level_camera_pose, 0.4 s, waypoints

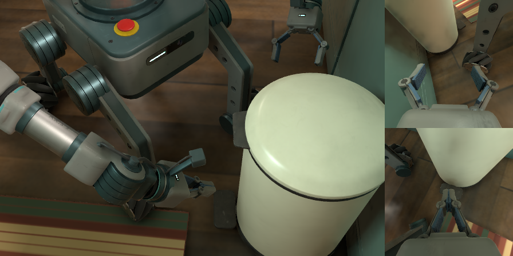R 2 745 385, 65 71 27, 33 5 -94, 0. L 224 720 707, -24 53 -81, -85 30 44, 96. Base. Camera 913, -3 81 59, 100 4 0
R501686346565571527533505406000 L556680427476553419415530544096 B500500500

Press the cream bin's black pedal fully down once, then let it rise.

R501694349563577512518500402000 L556680427477553419415530544096 B500500501
